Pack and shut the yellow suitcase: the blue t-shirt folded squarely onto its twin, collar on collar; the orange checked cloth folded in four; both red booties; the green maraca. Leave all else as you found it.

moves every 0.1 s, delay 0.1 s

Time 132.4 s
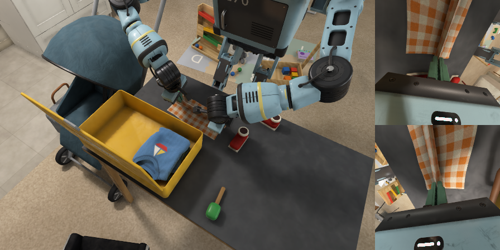C556 R492695418518594528449533421002e444611462 L535695386524590537549456576003e591610362

R498507498502500499500 L499508497
hold
hold
hold
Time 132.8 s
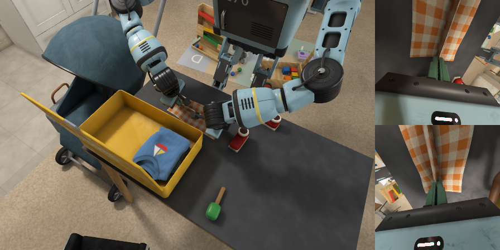C556 R491698416520593530450536421002e446613461 L534698385525588540548453574002e589613364

hold
L500500500
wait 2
R500499503501500500500 L501498501
R501497506502501500500 L501497502501501500500
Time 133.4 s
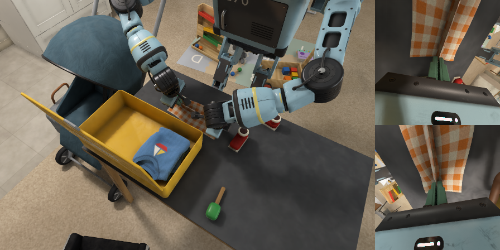C556 R491698417520593530450536421002e446613461 L534698385525588539548453574002e589613364

R503495507503501499500 L501496503502501500500
R503495508503501499500 L501496503502501499500
R502496508504501499500 L501496503501501499500
R502496508504501498500 L500497504502502499500
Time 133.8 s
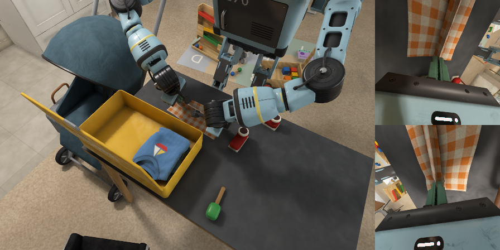C556 R492696419521592533449539423002e445613462 L535696386525588541549452573002e589613363

R503498508505502498500 L501499504503502499500
R502500507505502498500e501499498 L501500504503502499500
R502501506506502498500 L500501503504502499500
R501501504506502498500 L500502502504502499500
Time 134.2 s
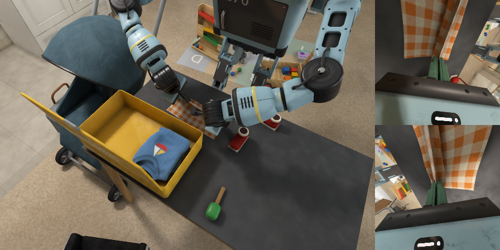C556 R493695422525589538449545427002e445613462 L535695388527586543550449570002e589613364

R501504504506502498500 L501503502504502498500
R501504503505501498500 L500503502504502498500
R501504503505501499500 L500503502504501499500
R500504502504501499500 L500503501503501499500
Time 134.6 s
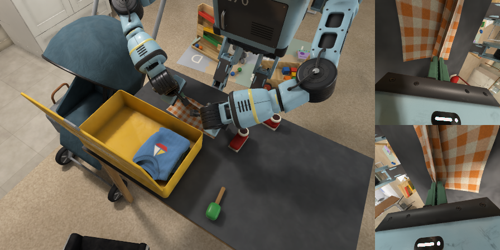C556 R494696424529585544448553433002e447614461 L535696389531582548551444565002e586615366

hold
hold
hold
R499500500500500501515 L500500499499500501515
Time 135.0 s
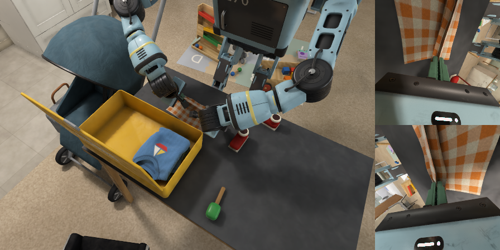C556 R494697424530583547448555435002e448616460 L534697389532581550551441563002e585616367

R499500499499500501500
R500499499498500501500 L500499500498500501500
R500500499497500501500 L499499500497500502500
R498501497495500503500 L497501497495500503500
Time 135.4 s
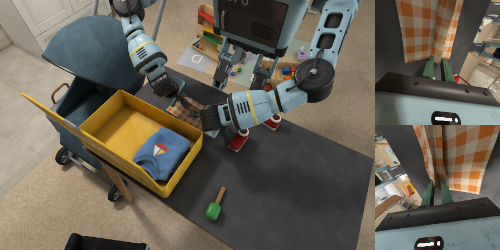C556 R494697424529584546448554434017e447615460 L535697389531582548551443564017e586616366

R495503493493500504500 L496502494493500504500
R493503490491500505500 L495502493491500506500e503490494
R492502489489500507500 L494502492489500507500
R492502489488500507500 L493502491488500508500
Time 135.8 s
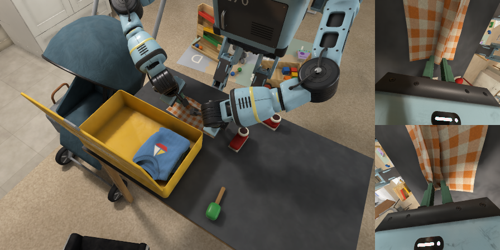C556 R492698422524590537445544429018e446614462 L533698387525588540555453569017e588613364

R491502489488500507500 L494503491487500508500
R491502488488500507500 L493502491486500508500
R492502487488500507500 L493502491486500508500
R491502488489500507500e497494502 L493502490486500509500
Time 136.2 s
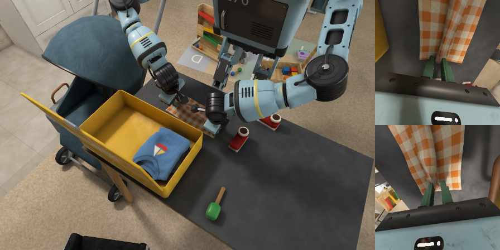C556 R488699416513597520441524423018e443611464 L530699383514597521559475576017e590609362

R491501488488500508500e496494502 L493501490486500509500
R491500488488500508500e496495503 L493500490487500508500
R492500489488500507500 L493499491487500508500
R492495488488500507500 L492495491486500509500
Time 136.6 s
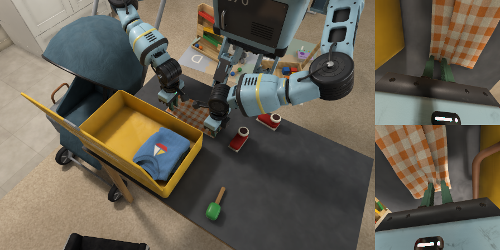C556 R484700412502600503439504421018e442610465 L527700379501600501561498579017e591606360

R493492490489500507500 L494493493487500508500
R495484494492500505500 L496484494491500506500
R497479497495500503500 L497479496
R499485499 L499486498
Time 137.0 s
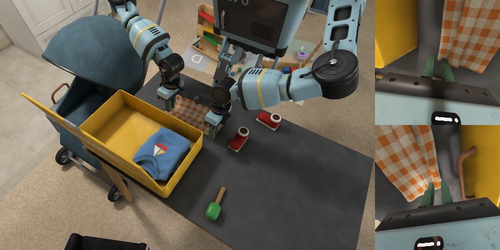C556 R481696407492599488440485422017e440608467 L524695376489598484560519578017e592603359

L500496500499500500500
R500500500500500500500
hold
L500500501
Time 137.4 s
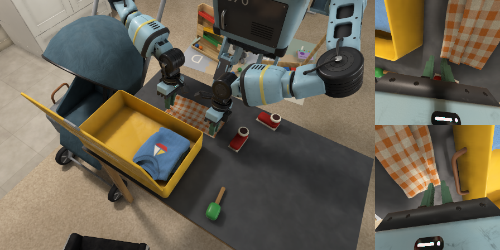C556 R481692407491599486440483422017e439606468 L524692375488598482560521577017e593601358

R504500504501499500500 L504500507502499499500
R507500510502499499500 L509500515503499499500
R510501513502498499500 L512500520503498498500
R510501514503498498500 L513501522504498498500e501500500
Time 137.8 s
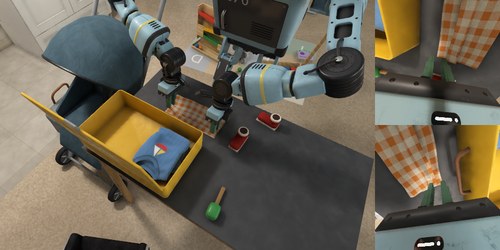C556 R482692409491599487440484421017e439606468 L526692378489598484559519578017e594601358

R510501515504498498500 L512502522505497498500
R510501515504497498500 L512502521505497497500
R509503513504496498500e500499499 L511502519505497497500
R507503510504497498500 L509502515505497497500
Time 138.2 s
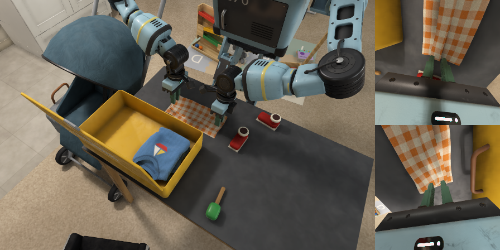C556 R487692415494599491443490418017e439607469 L531692388494599490557512582017e594602358

R506504507504498498500 L507505511504498498500
R504506506503499498500 L505507507504499498500
R502510504503499498500 L503510505503499498500
R501513502 L501512503502500499500
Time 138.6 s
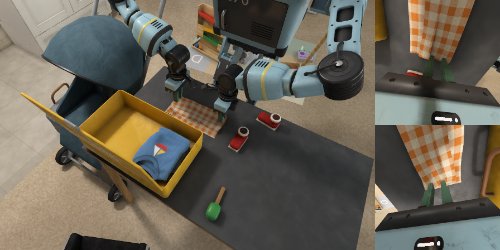C556 R489694419498600496446496416017e439607469 L535694393497600496554504584017e595604359

R501513501 L501513501501500499500
R500511500 L500511500
R500510500 L500509500
R500508500 L500508500
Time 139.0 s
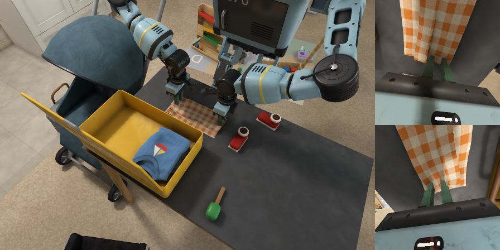C556 R490699419499600498446498416017e440610468 L535699393499600498554502584017e594608360

R500505500 L500505500
hold
hold
R499502499 L500503498
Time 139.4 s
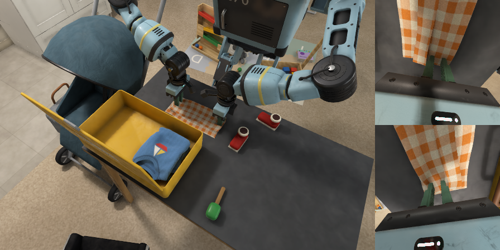C556 R490701419499600498446498416017e441611468 L535701394499600498554502584017e594609360

R498502498501500500506 L499502497500500500506
R497502497 L498502496
R497502496500500500509 L498502496500500500507
R497502496 L498502495
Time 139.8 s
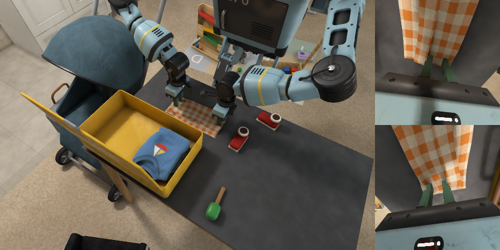C556 R489701419499600499446499416023e441611468 L535701393499600499554501584024e594609360

R498502497499500500506 L498502496500500500507
R497502496 L498502495
R498502497500500500506 L498502496499500501506
R497502496 L498502495499500501500
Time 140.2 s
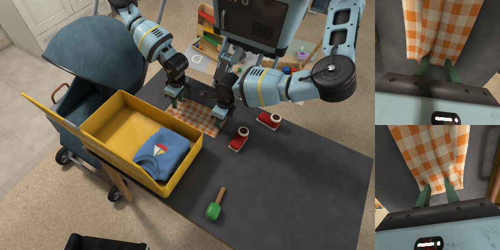C556 R488701418499600499446498416035e441611467 L534701392499600499554501584037e594609360

R498502497500500500506 L498502495500500500507
R497502496 L498502494
R498502496499500500507 L498502496499500500506
R497502496 L498501495
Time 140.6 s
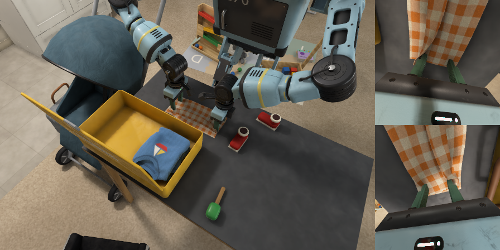C556 R488701416499600499446499416047e441611467 L533701390499600500554501584050e594608360

R498502497499500500506 L498502496499500500507
R497502496 L498502495
R497502496500500500506 L498502496500500500506
R497502496 L498502495
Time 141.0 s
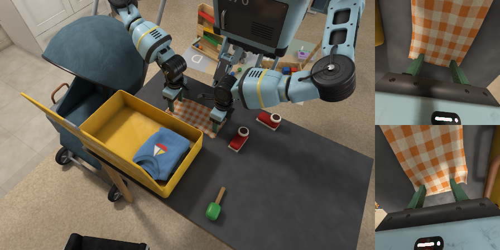C556 R487701415499600499446499416059e441610467 L532701389499600499554501584064e593608360

R498502496499500501506 L498501495499500501506
R497502496 L498501495
R498502497500500500506 L498502496499500500507
hold
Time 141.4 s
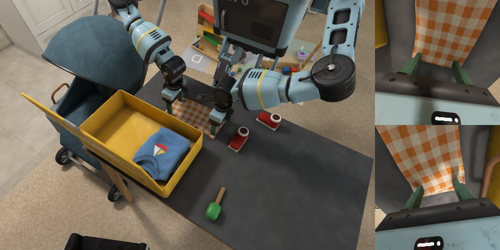C556 R486701414499600499446499416072e442610466 L531701387499600499554501584076e593608360

R499502499499500500497
hold
hold
hold
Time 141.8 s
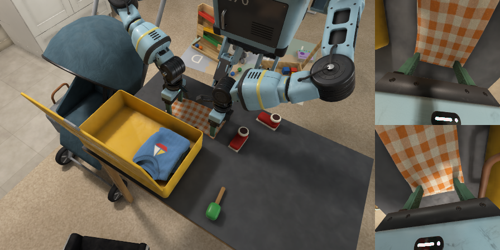C556 R486701413500600499446499416075e442610466 L531701387499600499554501584083e593608361

hold
R499499500 L500498498500499500497
R499495500 L500494498500498500500
R499491500500501500500 L499491499500497500500
R500489500501501500497e498491498 L499490501500497500500
R501490501 L499490501500497500500
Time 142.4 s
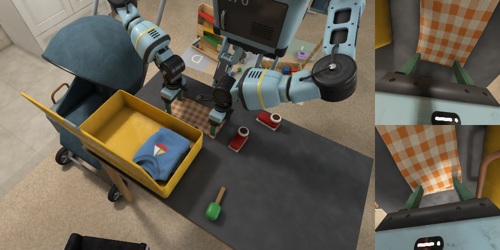C556 R485699413500600499446499416075e441609466 L531699386500600499552501585080e593607360

R501490501500500500497 L499490501500497500500
R501491502500502500500 L498491501501495500497
R502492503501505500497 L497492501501492500500e498495499
R502493505501509499500 L496494502500489500497
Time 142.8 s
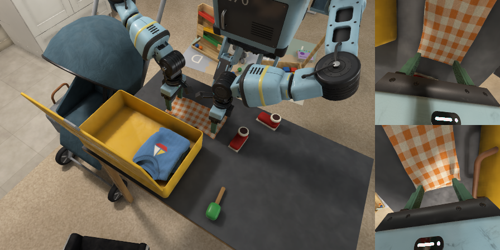C556 R486694414499600499445499417071e440606466 L530694387500600500547500588077e594605359

R503492508500512499496 L494494504500487500493
R504492512500514500500 L492493505500485500500
R506493514500514500497 L490493506500484500495
R506493517500514500500 L488494507500484500500
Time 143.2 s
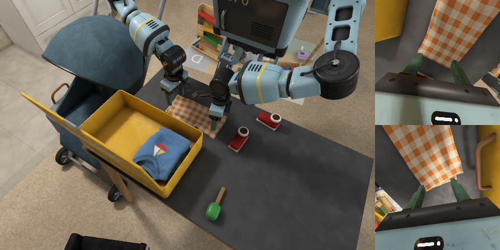C556 R487691417500600500432500427064e439606469 L527691388500600500529500596070e592604360

R507493520500514500496 L485494508500484500495
R508493522500515500500 L484495508500484500500
R508494523500515500496e495500511 L482495509500483500496
R508494522500515500500 L481495510500483500500
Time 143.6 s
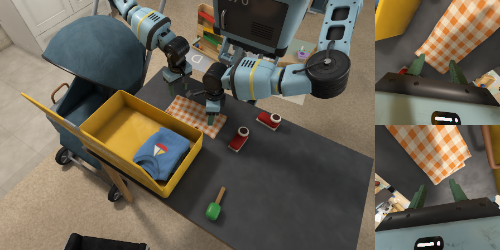C556 R490688426500600500417500444057e437607474 L521689392500600500505500600060e587605362

R508495522500516500496 L481496511500483500495
R507496521500516500500 L481497511500482500500
R507496519501516499496 L481499511500482500497
R506496515501516499500 L481500511500483500500
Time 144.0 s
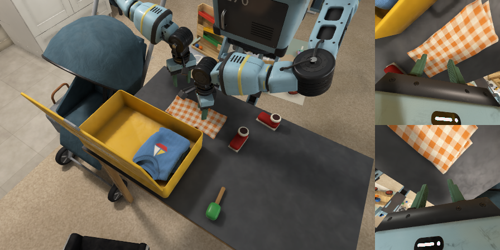C556 R494685435499600499406499465049e435608479 L513687396500600500479500598051e580607366

R505498512500515500500 L480500511500483500500e482502512
R504499509500515500500 L479501512500483501500
R503498507500516500500 L477502513500484501496
R503499506500516500500 L476503514500485500500
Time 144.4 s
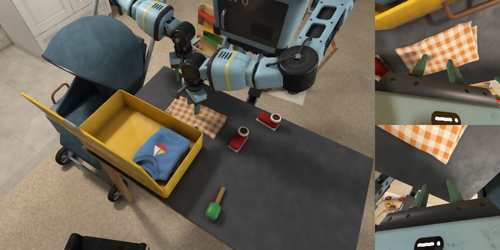C556 R496684440500600500401500488045e435610483 L504687401500600500454500589048e572609371

R503499505500515500497 L476502514500485500500
R502499504500514500497e500502501 L478503513500485500500
R502499504500514500500e500501501 L481504512500485500497
R502499504500513500500 L484504510500485501500
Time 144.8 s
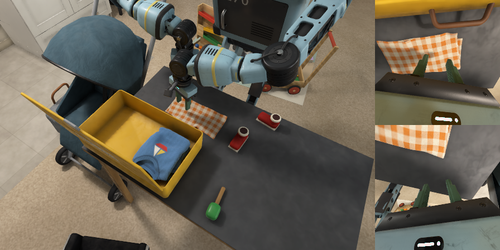C556 R497684443500600500401500511042e435612485 L494688407500600500435500576044e563612379

R502499503500513500500 L486504508499486501500
R502500503500513500500 L490505506500488500500
R501500502500512500500 L493505505500491500500
R501499501500511500500 L495506502500494500500
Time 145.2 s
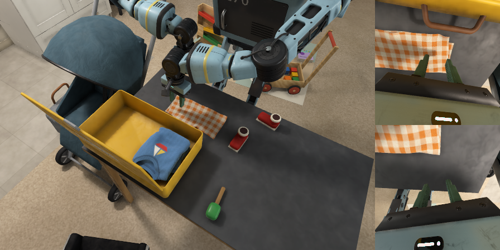C556 R498683444500600500405500531042e435614486 L488690411500600500420500561041e558614386

R501499501500510500500 L497507502500497500500
R501500501500509500500 L498509501500498500500
R500500501500509500500 L498509501
R500500501500508500500 L499509501500499501500
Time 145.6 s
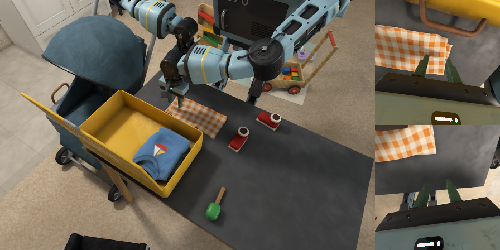C556 R498683445500600500411500545042e436615487 L487693412500600500417500555041e557616389

R500500501500507500500 L499507501
L500505500500499500500
hold
hold
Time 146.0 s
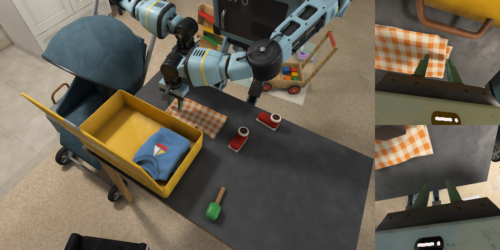C556 R498683445499600500416500554042e436616488 L486696412500600500416500554041e557617390

hold
L500502500
L500504499
L501506499
L501507499
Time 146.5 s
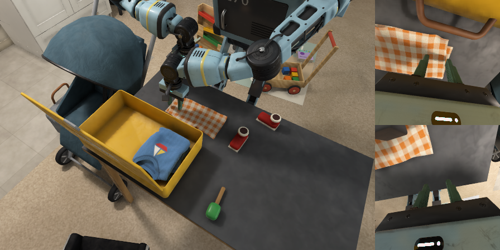C556 R498683445500600500416500554042e436616488 L486697412500600500416500554041e557618390

L501508499
L500508499
L500507499
L500505500
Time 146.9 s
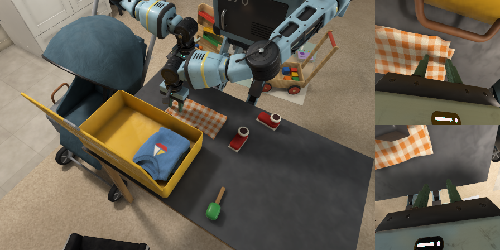C556 R498683445500600500416500554042e436616488 L487700412500600500416500554041e557619391

L501503500
L501503500500500500497
hold
L501502500500500499490
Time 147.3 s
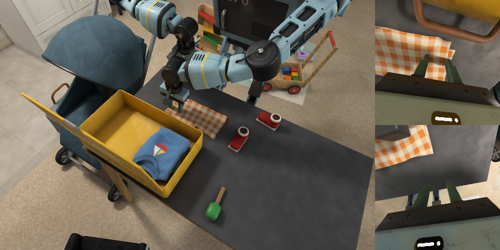C556 R499683445499600500416500554042e436616488 L487701412499600501416499554040e557620392

hold
L501503499499500500509
R500500499
hold
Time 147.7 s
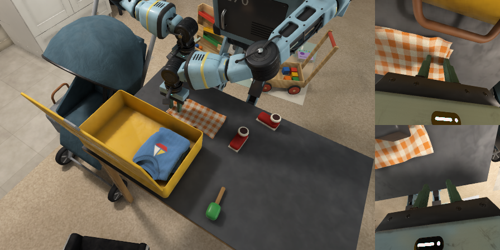C556 R498683445500600500416500554042e436616488 L487701412499600500416499554036e557620392

hold
hold
hold
L502503499500500499496
hold
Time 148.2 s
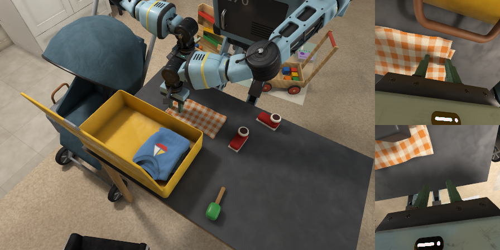C556 R499683445500600500416500554042e436616488 L487701412499600500416499554040e557620392

L502503498500500500496
L503503498
L503503497500500499496
L503503498
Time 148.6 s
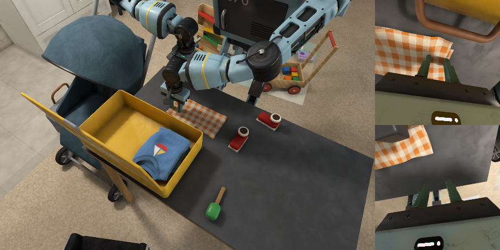C556 R499683445500600500416500554042e436616488 L487701412499600500416499554030e558620391

L503503498499500499496
hold
L503503498500500500497
L503503498
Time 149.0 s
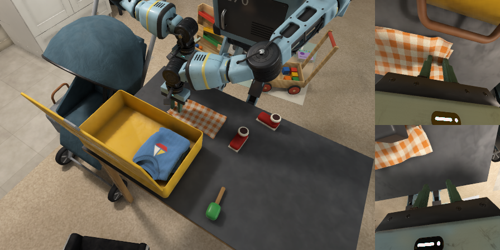C556 R498683445500600500416500554042e436616488 L488701411499600500416499554024e558620391

L503503498
hold
L502503498499499499495
hold
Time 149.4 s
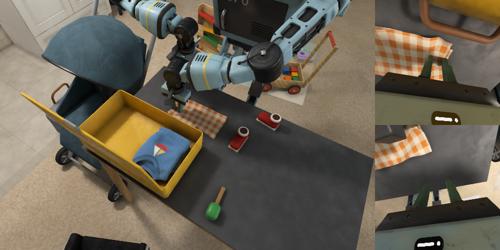C556 R498683445500600500416500554042e436616488 L488701411499600501416499554020e558620390

hold
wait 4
L503503498500500499496
hold
L503503498500500499493
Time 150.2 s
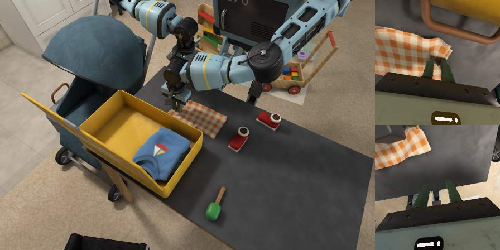C556 R498683445500600500416500554042e436616488 L489701411499600500416499554016e558620390

L504503497
L504503497
hold
hold
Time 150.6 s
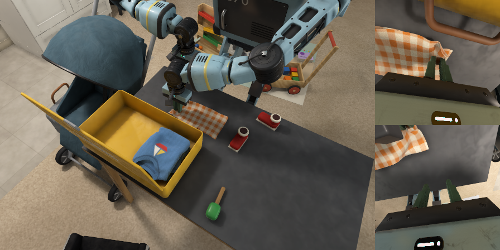C556 R499683445500600500416500554042e436616488 L489701410500600501416499554011e559620389

L502503499499500500494
L502503499499500500494
hold
L502503499500500499500
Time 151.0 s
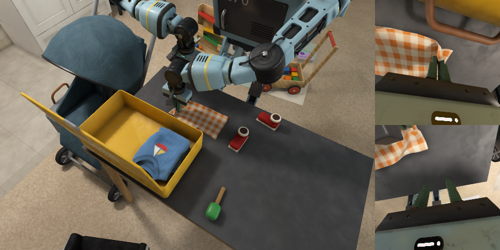C556 R499683445500600500416500554042e436616488 L489701410499600500416499554005e559620389

hold
L502503499500500499490
hold
hold
L501503499
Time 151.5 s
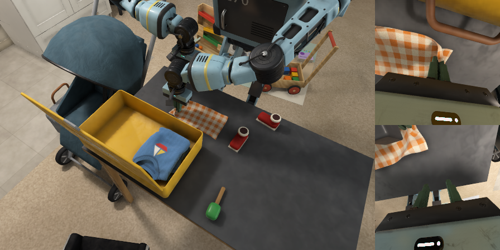C556 R499683445500600500416500554042e436616488 L490701410499600500416499554003e559620389

hold
hold
hold
hold
L501500499500500500500
